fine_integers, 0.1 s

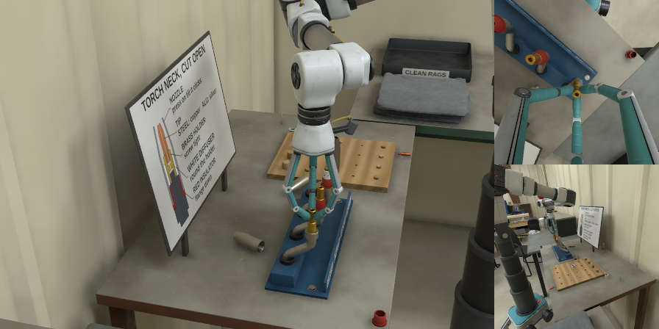R 470 29 167, 0 0 -100, 34 94 0, 9, tips 0 -12 197, 10 6 199, -8 5 198. Base. Camera 831 1052 869, -20 -86 -48, -97 24 -2
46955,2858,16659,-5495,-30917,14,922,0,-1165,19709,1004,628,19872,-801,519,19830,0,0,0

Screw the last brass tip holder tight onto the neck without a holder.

46767,2876,16660,-15848,-27090,-1,0,0,-202,19369,-796,-172,19172,762,-395,19128,-6,1,-1
